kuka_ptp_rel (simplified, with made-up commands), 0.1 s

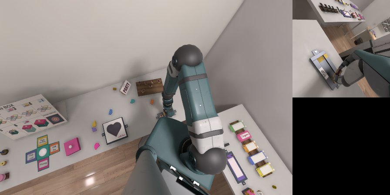R joints -42 65 118 25 159, 258 178 72, -5 24 -97, -50 -84 -18, 13, tips 15 27 124, 16 65 125, 7 45 62. Torso joints 859. Base. Head 31 69. Camera -12 202 984, 31 18 -93, 51 -86 0

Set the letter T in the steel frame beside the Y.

PTP_REL {A1 -0.15, A2 0.67, A3 -0.60, A4 0.26, A5 0.33}
GRIP(0.0)
